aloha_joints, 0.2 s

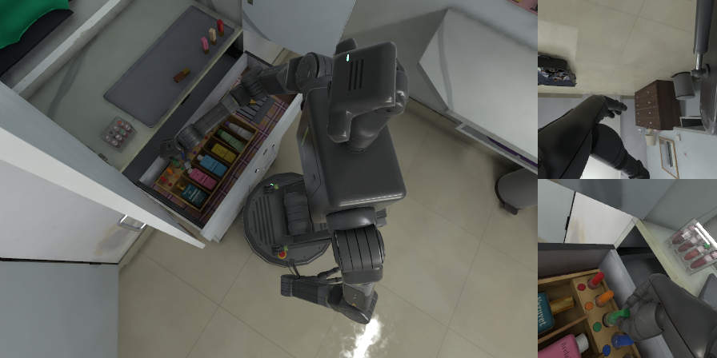R joints 27 33 -48 79 13 -50 50, 517 -242 644, 1 -1 -100, 100 -9 1, 4, tips 17 33 124, 16 58 126, 7 45 63, -10 43 56, -22 42 51. L joints -15 30 -32 68 41 -115 42, -105 310 616, -92 -21 34, 40 -45 80, 96, tips 15 12 123, 21 -106 124, 4 -106 125, -13 -107 122, -28 -104 102. Torso joints 291. Base. Camera 267 235 1815, -11 -28 -95, -99 14 7
[-0.268, 0.521, -0.554, 1.192, 0.708, -2.010, 0.737, 1.00, 0.015, 0.012, 0.123, 0.021, -0.106, 0.124, 0.004, -0.106, 0.125, -0.013, -0.107, 0.122, -0.028, -0.104, 0.102, 0.479, 0.570, -0.831, 1.380, 0.218, -0.865, 0.866, 0.04, 0.017, 0.033, 0.124, 0.016, 0.058, 0.126, 0.007, 0.045, 0.063, -0.010, 0.043, 0.056, -0.022, 0.042, 0.051, 0.291, 0.000, 0.000, 0.000]

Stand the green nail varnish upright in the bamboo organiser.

[-0.266, 0.519, -0.556, 1.186, 0.706, -2.008, 0.735, 1.00, 0.015, 0.012, 0.123, 0.021, -0.106, 0.124, 0.004, -0.106, 0.125, -0.013, -0.107, 0.122, -0.028, -0.104, 0.102, 0.482, 0.557, -0.854, 1.331, 0.205, -0.824, 0.884, 0.00, 0.018, 0.049, 0.118, 0.019, 0.042, 0.119, 0.007, 0.045, 0.063, -0.011, 0.043, 0.056, -0.022, 0.042, 0.051, 0.292, 0.000, 0.000, 0.000]
